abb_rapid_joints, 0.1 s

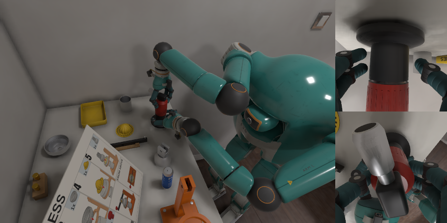R joints 128 -16 103 128 -98 -95 77, 379 -330 127, 0 0 -100, -96 -28 0, 44, tips 0 -30 145, 12 30 146, -12 31 146. L joints 83 9 -64 86 -117 39 83, 380 -323 44, -2 -86 -50, 100 -3 1, 65, tips 0 41 146, 12 -41 147, -12 -41 147. Torso joints 418. Camera 734 198 666, -44 -59 -68, -83 55 6
T_ROB_R: MoveAbsJ [127.7,-16.2,102.9,128.4,-97.7,-94.8,77.3], vmax, fine, tool0;
T_ROB_R: g_MoveTo 43.8;
T_ROB_R: Set_thumb [0.0,-30.2,144.6];
T_ROB_R: Set_index [11.5,30.4,146.3];
T_ROB_R: Set_middle [-11.5,31.1,146.3];
T_ROB_L: MoveAbsJ [82.8,8.7,-64.5,86.1,-117.0,38.5,83.4], vmax, fine, tool0;
T_ROB_L: g_MoveTo 65.0;
T_ROB_L: Set_thumb [0.0,41.4,145.8];
T_ROB_L: Set_index [11.5,-40.7,146.7];
T_ROB_L: Set_middle [-11.5,-40.6,146.9];
Set_torso [418.1];

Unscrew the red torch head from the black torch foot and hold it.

T_ROB_R: MoveAbsJ [126.4,-16.4,101.2,128.4,-97.5,-96.3,104.6], vmax, fine, tool0;
T_ROB_R: g_MoveTo 28.9;
T_ROB_R: Set_thumb [0.0,0.1,133.3];
T_ROB_R: Set_index [11.5,5.5,138.3];
T_ROB_R: Set_middle [-11.5,5.2,138.3];
T_ROB_L: MoveAbsJ [82.7,8.7,-64.5,86.1,-117.0,38.5,83.4], vmax, fine, tool0;
T_ROB_L: g_MoveTo 55.0;
T_ROB_L: Set_thumb [0.0,36.4,145.8];
T_ROB_L: Set_index [11.5,-36.7,146.7];
T_ROB_L: Set_middle [-11.5,-36.6,146.9];
